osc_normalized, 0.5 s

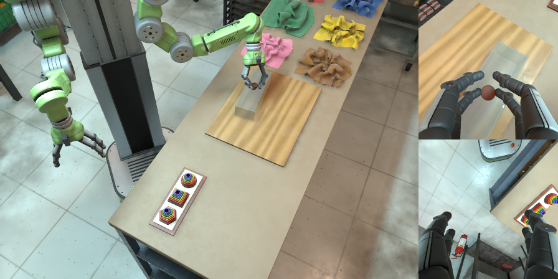R 469 -210 274, 11 0 -99, 15 99 1, 126, tips 18 -74 147, 18 74 147, -18 74 147, -18 -74 147. L 270 530 107, 53 -13 -84, -24 -97 0, 14, tips 18 15 147, 18 -15 147, -18 -19 148, -18 20 147. Base. Camera 1213 -29 1237, -54 19 -82, 37 93 -2

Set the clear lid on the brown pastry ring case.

[-0.001, -0.002, 0.000, 0.000, 0.000, 0.000, -1.00, 0.000, 0.000, 0.000, 0.000, 0.000, 0.000, 0.000, 0.000, 0.000, 0.000, 0.000, 0.000, 0.000, 0.000, 0.000, 0.000, 0.000, 0.000, 0.95, 0.000, -0.025, -0.017, 0.000, 0.047, -0.026, 0.000, 0.050, -0.028, 0.000, -0.050, -0.023, 0.000, 0.000, 0.000]
